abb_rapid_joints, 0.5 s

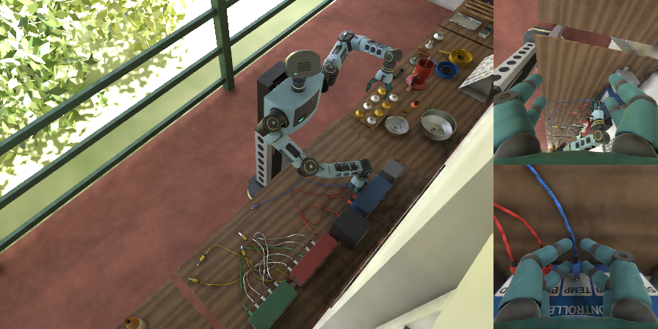R joints 62 3 -79 58 61 -82 -36, 512 6 845, 0 0 -100, 0 100 0, 10, tips 19 -12 131, 19 14 131, -19 13 131, -19 -13 131. L joints 86 112 -67 122 116 -99 -155, 298 410 1136, 4 -27 -96, 98 17 -1, 88, tips 19 52 131, 19 -52 131, -19 -52 131, -19 52 131. Torso joints 759. Base. Camera 774 -1025 2594, -40 35 -85, 72 70 -5
T_ROB_R: MoveAbsJ [61.6,3.0,-79.3,57.7,61.3,-82.1,-35.9], vmax, fine, tool0;
T_ROB_R: g_MoveTo 9.7;
T_ROB_R: Set_thumb [18.8,-12.2,130.9];
T_ROB_R: Set_index [18.6,13.8,130.8];
T_ROB_R: Set_middle [-18.6,13.4,131.2];
T_ROB_R: Set_ring [-18.6,-13.0,131.4];
T_ROB_L: MoveAbsJ [85.6,111.6,-66.9,121.8,116.3,-99.1,-154.7], vmax, fine, tool0;
T_ROB_L: g_MoveTo 88.0;
T_ROB_L: Set_thumb [19.0,52.1,131.5];
T_ROB_L: Set_index [18.6,-52.1,131.2];
T_ROB_L: Set_middle [-18.6,-52.0,131.0];
T_ROB_L: Set_ring [-18.6,52.4,131.4];
Set_torso [758.7];
Set_base [0.0,0.0,0.0];

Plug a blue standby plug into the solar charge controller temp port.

T_ROB_R: g_MoveTo 0.0;
T_ROB_R: Set_thumb [18.8,-3.1,131.1];
T_ROB_R: Set_index [18.6,6.5,130.8];
T_ROB_R: Set_middle [-18.6,14.4,131.2];
T_ROB_R: Set_ring [-18.6,-12.0,131.4];
T_ROB_L: g_MoveTo 88.4;
T_ROB_L: Set_thumb [18.9,52.6,131.7];
T_ROB_L: Set_index [18.6,-52.0,131.9];
T_ROB_L: Set_middle [-18.6,-51.7,131.3];
T_ROB_L: Set_ring [-18.6,53.2,131.3];
Set_base [0.0,0.1,0.0];
